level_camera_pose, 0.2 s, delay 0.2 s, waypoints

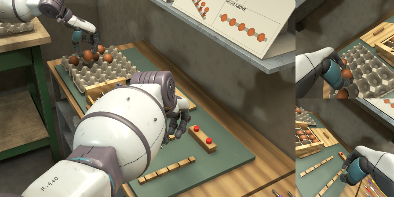R 77 626 703, 1 100 0, 62 0 78, 19, tips 21 38 153, 30 78 155, 6 77 155. L -245 670 1272, 0 100 -1, -88 0 -48, 19, tips 22 -30 153, 22 -85 154, 9 -54 81. Base. Camera 801, 1 58 81, 100 -2 0
R519657426501600500562500578019t500500500i500500500m500500500 L439667568500600499412500452019t500500500i500500500m500500500 B500500500

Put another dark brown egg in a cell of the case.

R519657426500600500562500579020 L447664546500600500412500452004t501491498i502509498m500499499
